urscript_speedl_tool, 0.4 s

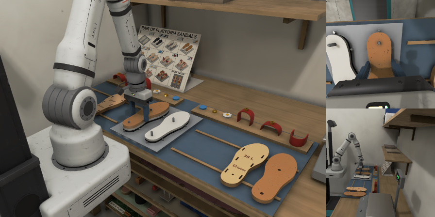R -114 578 1011, 0 100 0, -79 0 61, 59. Base. Camera 1390, -2 48 88, 100 3 0

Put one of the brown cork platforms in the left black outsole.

speedl(in_tool([0.001, 0.000, -0.001, 0.00, 0.00, 0.00]), a=5)
rq_move(88)
set_base([0.000, 0.000, 0.000])
